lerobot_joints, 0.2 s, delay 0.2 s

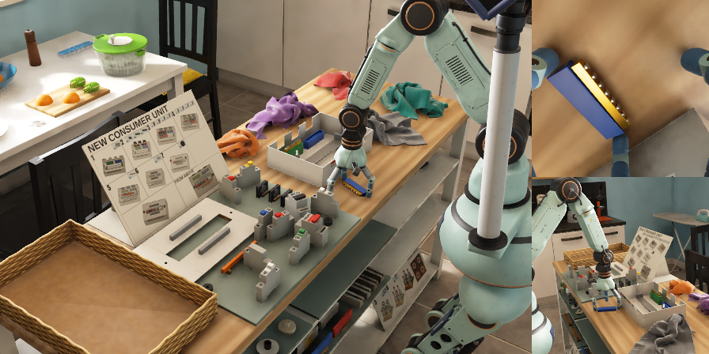R joints -10 28 126 -4 20 4, 373 71 16, 1 0 -100, 98 18 1, 112, tips 0 -64 146, 55 32 147, -55 32 146. Torso joints 301. Base. Camera -359 1491 1074, 50 -68 -54, -81 -59 0
{"j1.pos": -10.4, "j2.pos": 27.9, "j3.pos": 126.2, "j4.pos": -3.8, "j5.pos": 19.7, "j6.pos": 3.7, "grip.pos": 79, "thumb_x.pos": 0.0, "thumb_y.pos": -64.1, "thumb_z.pos": 146.2, "index_x.pos": 54.9, "index_y.pos": 31.7, "index_z.pos": 146.5, "middle_x.pos": -55.5, "middle_y.pos": 32.1, "middle_z.pos": 146.3, "t1.pos": 301.2, "forward.pos": 0.0, "left.pos": 0.0, "turn_left.pos": 0.0}

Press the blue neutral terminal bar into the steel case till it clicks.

{"j1.pos": -10.4, "j2.pos": 27.9, "j3.pos": 126.2, "j4.pos": -3.8, "j5.pos": 19.7, "j6.pos": 3.7, "grip.pos": 61, "thumb_x.pos": 0.0, "thumb_y.pos": -52.1, "thumb_z.pos": 146.2, "index_x.pos": 43.0, "index_y.pos": 25.1, "index_z.pos": 146.5, "middle_x.pos": -43.2, "middle_y.pos": 25.4, "middle_z.pos": 146.3, "t1.pos": 301.2, "forward.pos": 0.0, "left.pos": 0.1, "turn_left.pos": 0.0}
